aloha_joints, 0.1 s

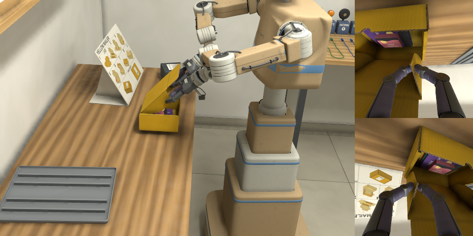R joints 78 16 -103 109 -66 -65 74, 461 -93 131, 73 13 -67, -18 98 0, 0, tips 0 -7 144, 0 6 146. L joints 79 21 -98 109 -64 -60 66, 482 107 152, 72 -14 -68, 19 98 0, 0, tips 0 7 144, 0 -4 146. Torso joints 559. Base. Camera 548 1854 1048, -5 -87 -49, -100 4 3
[1.381, 0.358, -1.712, 1.905, -1.118, -1.040, 1.152, 0.00, 0.000, 0.007, 0.144, 0.000, -0.004, 0.146, 1.354, 0.277, -1.795, 1.908, -1.151, -1.130, 1.285, 0.00, 0.000, -0.007, 0.144, 0.000, 0.006, 0.146, 0.559, 0.000, 0.000, 0.000]

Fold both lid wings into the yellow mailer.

[1.380, 0.488, -1.887, 1.978, -0.662, -1.033, 0.765, 0.00, 0.000, -0.019, 0.127, 0.000, 0.035, 0.115, 1.422, 0.383, -1.983, 1.977, -0.709, -1.091, 0.944, 0.00, 0.000, 0.023, 0.126, 0.000, -0.034, 0.115, 0.559, 0.000, 0.000, 0.000]
